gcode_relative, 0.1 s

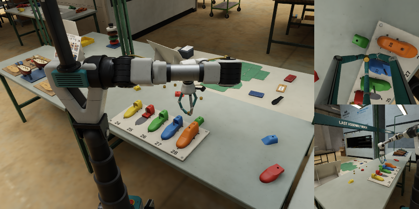R 360 -421 89, 0 0 -100, -77 64 0, 15, tips 0 -13 198, 11 6 199, -13 8 199. Base. Camera -789 -514 954, 80 19 -57, 17 -98 -10

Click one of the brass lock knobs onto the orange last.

G91 G1 X-25.2 Y-1.8 Z2.1 A0.0 B0.0 C0.0 S0.0
